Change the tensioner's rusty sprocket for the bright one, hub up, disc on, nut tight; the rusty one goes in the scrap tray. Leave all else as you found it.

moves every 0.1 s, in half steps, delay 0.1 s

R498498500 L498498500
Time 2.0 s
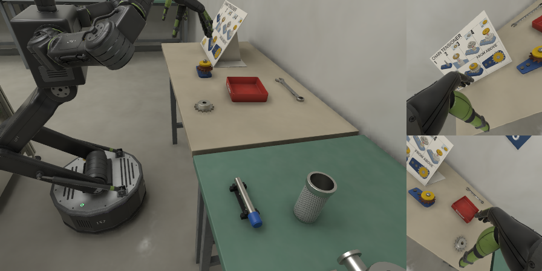C538 R490555465500600500595500532096t515488623i521606624m504606625r487607622l472604602e443547396 L464568588500600501405500468096t515512623i521394624m504394625r487393622l472396602e384561611

R498492500 L498492500
R498480500e500482500 L498480498e500482500
R498470500e500470500 L498470498e500472500
R498470500e500472498 L498470500e500472500
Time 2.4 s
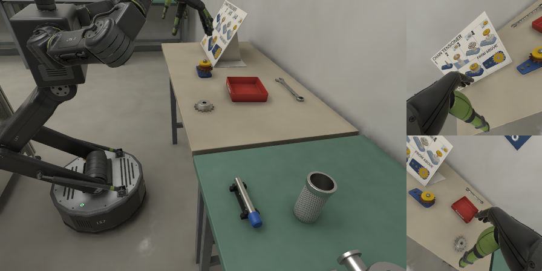C538 R490551465500600500595500532096t515488623i521606624m504606625r487607622l472604602e443543396 L464565588500600501405500468096t515512623i521394624m504394625r487393622l472396602e384558611

R498486498 L496486500
hold
L498500500
hold
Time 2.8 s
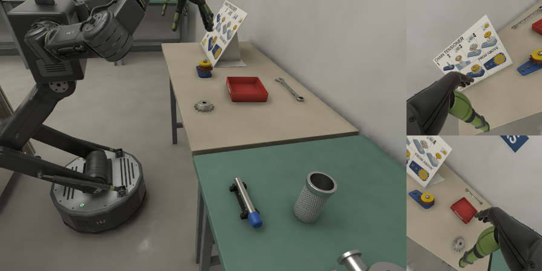C538 R490550465500600500595500532096t515488623i521606624m504606625r487607622l472604602e443542396 L464563588500600501405500468096t515512623i521394624m504394625r487393622l472396602e384556611

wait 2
Li499500500m500505500r500501500
Li497500500m500529496r500518501l500505503
Li496500500m501553477r500547490l503533506
Li495500500m502552460r502562461l507560489
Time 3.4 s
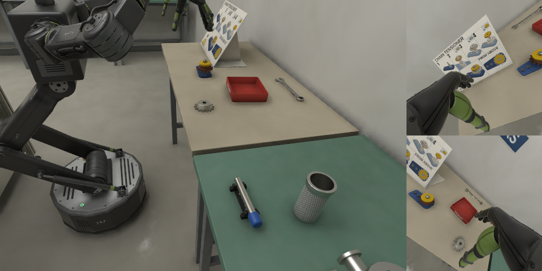C538 R490550465500600500595500532096t515488623i521606624m504606625r487607622l472604602e443542396 L464563588500600501405500468087t515512623i518394624m504425619r487416622l473406607e384556611

Lm502531456r503544450l507557460
Lm501510472r502518458l502529455
Lm500501489l501505470
Lm500501496r500500494
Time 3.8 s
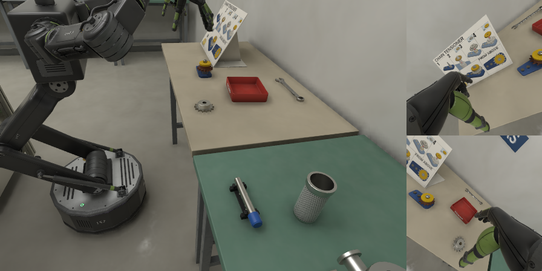C538 R490550465500600500595500532096t515488623i521606624m504606625r487607622l472604602e443542396 L464563588500600501405500468072t515512623i515395624m506456576r490460569l478461564e384556611

Lr500500497l501500496
hold
Rr500498500 Lr500500499
Ri501500500m501500500r500475500l501490505
Ri502500500m502500500r501445484l504460505
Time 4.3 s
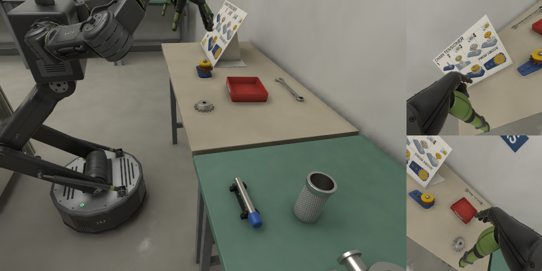C538 R490550465500600500595500532096t515488623i521606624m504606625r487605622l472604602e443542396 L464563588500600501405500468072t515512623i515395624m506457574r490460566l479461560e384556611

Ri502500500r502441459l507438483
Rr502463446l506449456
Rr501488463l503476456
Rl500498474
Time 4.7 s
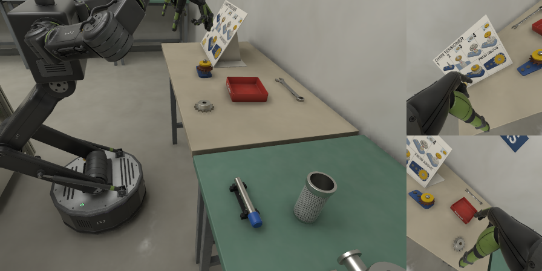C538 R490550465500600500595500532096t515488623i523606624m506606625r489540574l479538576e443542396 L464563588500600501405500468072t515512623i515395624m506457574r490460566l479461560e384556611

Rr501500496l500500494
Rl501500498
Rl501500498
R496492500t500511501i500485501m500488500 L498492500t500489501i500516500
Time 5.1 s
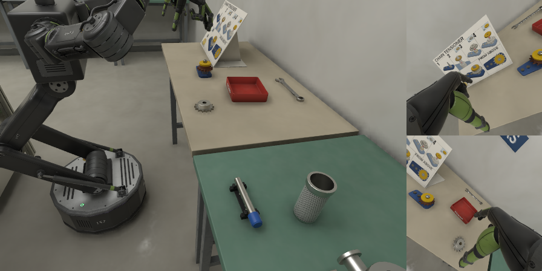C538 R490550465500600500595500532096t515488623i523606624m506606625r490540566l479538561e443542396 L464563588500600501405500468072t515512623i515395624m506457574r490460566l479461560e384556611

R496484500t500512501 L498482498t500488501i500517498
R498482500t500514501i501488500m500488500 L498480498t500487501i500515495
R498488500t500512500i501489500m500488500 Lt500490496i501514483
Rt500512500i500488500m500488500 Lt500489490i501512486
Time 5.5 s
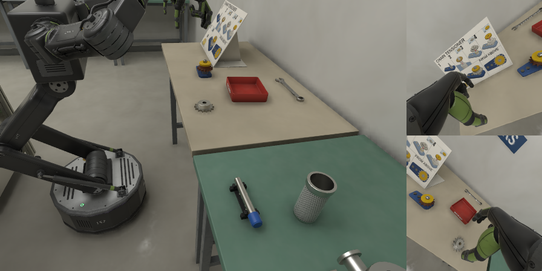C538 R490547465500600500595500532071t515504625i524588625m506591625r491540566l479539560e444541397 L464561588500600501405500468045t515497624i515417618m506457574r490460566l479461560e385555610

Rt500512500i500488500m500488500 Lt500488483i501510490
Rt500511500i500488500m501488500 Lt501490486i501509498
Rt500510500i500488500m501488500 Lt501489492i501505500
Rt500509500i500495500m500488500 L496498500t501490497i500504500
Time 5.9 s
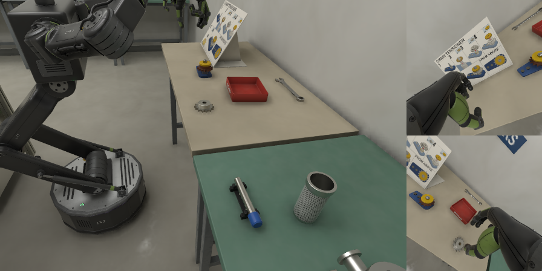C538 R490547465500600500595500532040t515518625i524572626m507575625r491540566l479539560e444541397 L464561588500600501405500468024t516482607i517430608m506457574r490460566l479461560e385555610

R496496498t500509500i500495500m500495500 L496496500t500498499i501504499l500500499
Rt500503500i500497500m500495500 L496496500t500496498i501508497m500500498r500499498l500499498
Rt500504500 Lt500499500i500501500m500499500r500499500l500499500
Rt500502499i500498499m500497499 Lt501497500i500497501l500500501
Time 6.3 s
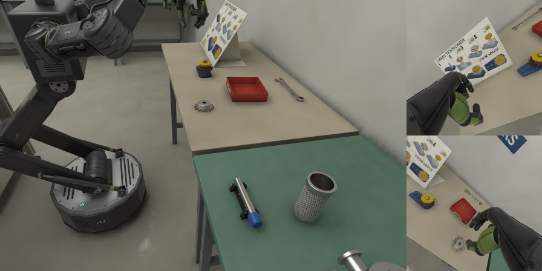C538 R490547465500600500595500532027t515524625i524567626m507567626r491540566l479539560e444541396 L463561588500600501405500468015t517476606i518435606m506457573r490459565l479461559e385555610

Rt500508498i499496499m500496498r500500498l500501498 Lr500500501
Rt500501500i499500500m499500500r499500500l500501500 Lm500500501 B501500499
Rt500500501i500501501m500501501 B505498493
Rr500500501l500500501 B512494482
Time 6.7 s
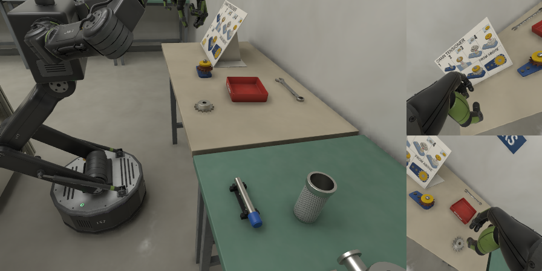C538 R490546464500600500595500531022t515528624i523566625m506566625r490540566l479539559e444541396 L464560587500600501405500469016t517475606i518431608m506456574r490459566l478461560e387555610

B521490468
B530486455
B538482444
B543479437
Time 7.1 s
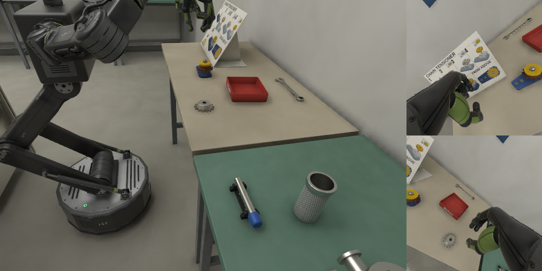C538 R499547445500600500598500519023t515528625i524566626m506566625r490540566l479539560e445541383 L489561571500600500402500481016t517475606i518431608m506456574r490459566l478461560e415555603

B548476429
B550475425
B550475424
B549475425
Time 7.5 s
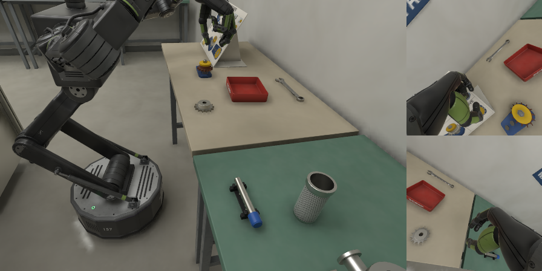C538 R510547410500600500600500497023t515528625i524566626m506566625r490540566l479539560e443541361 L528561534500600501400500503016t517475606i518431608m506456574r490459566l478461560e462555582

B547476429
B543478435
B538481443
B532484452
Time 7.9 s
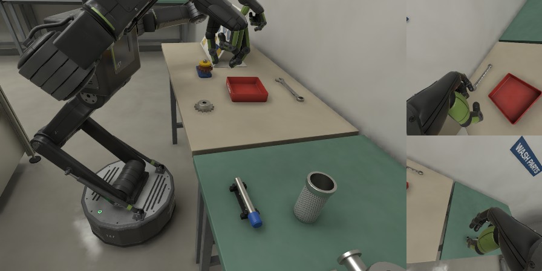C538 R512547376500600500597500477023t515528625i524566626m506566625r490540566l479539560e437541342 L554561495500600501402500522016t517475606i518431608m506456574r490459566l478461560e499555555

B524489464
B515493478
B506498491
hold
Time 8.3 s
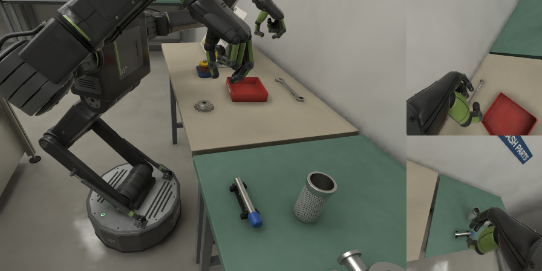C538 R511547363500600501595500470023t515528625i524566626m506566625r490540566l479539560e434540335 L562561478500600501404500529016t517475606i518431608m506456574r490459566l478461560e511555543

hold
L500500502
hold
hold
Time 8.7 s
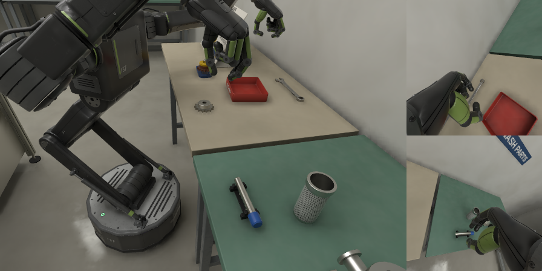C538 R511547364500600500595500470023t515528625i524566626m506566625r490540566l479539560e434541336 L561560479500600501404500529016t517475606i518431608m506456574r490459566l478461560e511555544

hold
hold
hold
hold
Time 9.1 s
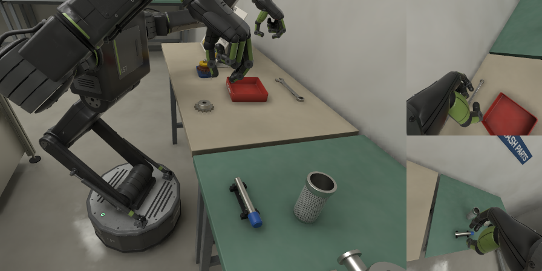C538 R511547364500600500595500470023t515528625i524566626m506566625r490540566l479539560e434541335 L562561479500600501404500529016t517475606i518431608m506456574r490459566l478461560e511555544

hold
L500502498
L506508496500498502500
L512520494500494502500e500492498
L520530492500490502500e498488502
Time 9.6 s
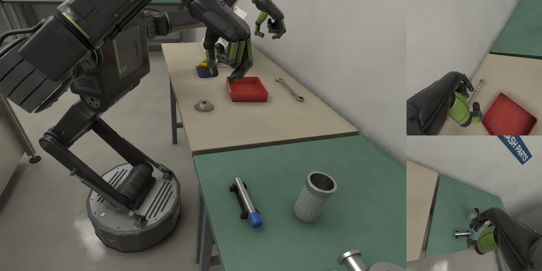C538 R511547364500600500595500470023t515528625i524566626m506566625r490540566l479539560e434541335 L563562478499600501404499528016t517475606i518431608m506456574r490459566l478461560e511554543

L526540492500488504500e500492498
L534550494500486504500e498490500
L538560500500482504500e498488500
L542564510498478502500e500486498
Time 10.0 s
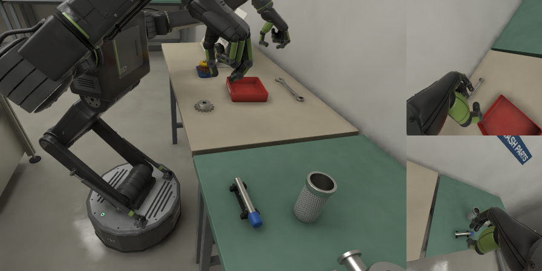C538 R511547364500600500595500470023t515528625i524566626m506566625r490540566l479539560e434541335 L569572477496600501402496519016t517475606i518431608m506456574r490459566l478461560e511552543

L546570518498476502500e498486500
L546572528500476500500e498486500
L546568538500476498500e498484500
L544564546500476496500e496488504
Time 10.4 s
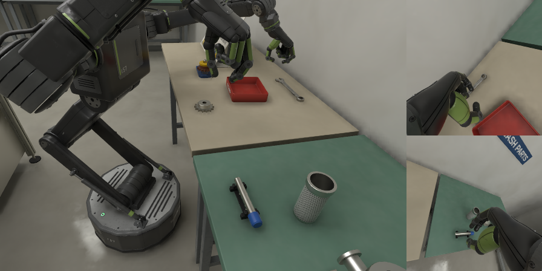C538 R511547364500600500595500470023t515528625i524566626m506566625r490540566l479539560e434540335 L579588481495600500400495502016t517475606i518431608m506456574r490459566l478461560e511549543

L540556552500476496500e496486502
L536548554500478496500e498488500
L532536552500480494500e498490500
L524526544502486494500e496490502
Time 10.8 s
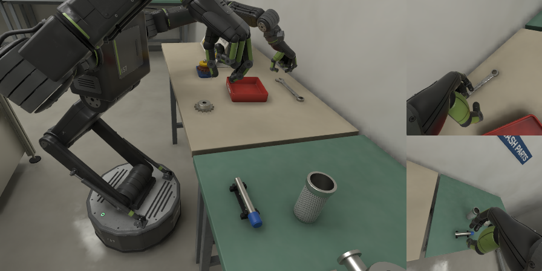C538 R511547364500600500595500470023t515528625i524566626m506566625r490540566l479539560e434541335 L588600493497600499401497485016t517475606i518431608m506456574r490459566l478461560e510546544

L516520536502490496500e498492500
L508510522500492498500
L502504510500496498500
hold
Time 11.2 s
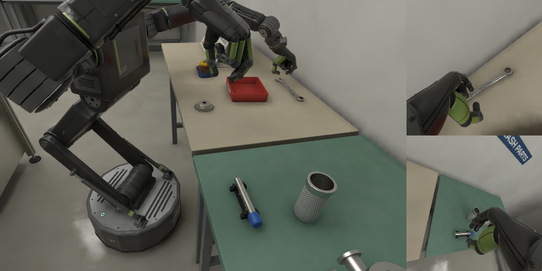C538 R511547364500600500595500470023t515528625i524566626m506566625r490540566l479539560e434541335 L592604499500600500403500477016t517475606i518431608m506456574r490459566l478461560e509545544

L498498500
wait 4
L498496500
hold
hold
hold
R498504508506504506500
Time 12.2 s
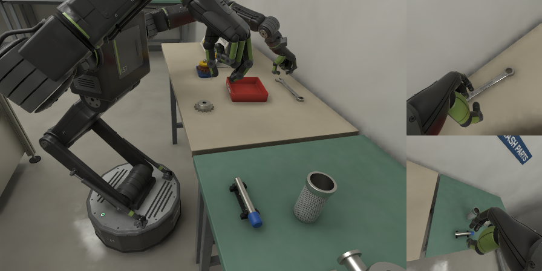C538 R511547364500600500595500470023t515528625i524566626m506566625r490540566l479539560e434541335 L592604499500600500403500478016t517475606i518431608m506456574r490459566l478461560e509545544

R498510518512510512500
R498516526518514516500 L498498500
R498520530522518520500
R498522530524518522500
